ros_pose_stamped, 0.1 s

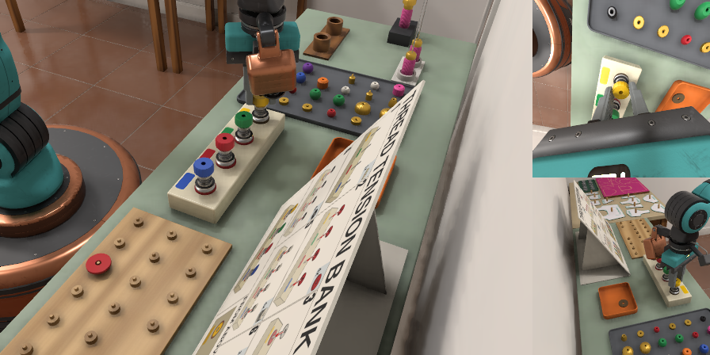R 597 271 82, 0 0 -100, 65 76 0, 28. Camera 1079 -226 536, -50 54 -68, 72 70 2
pose: {position: {x: 0.5969, y: 0.2713, z: 0.0820}, orientation: {x: 0.349, y: 0.937, z: -0.002, w: 0.002}}
gripper: {position: 0.0277}

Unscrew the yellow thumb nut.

pose: {position: {x: 0.5958, y: 0.2714, z: 0.0825}, orientation: {x: 0.059, y: 0.998, z: -0.002, w: 0.002}}
gripper: {position: 0.0217}
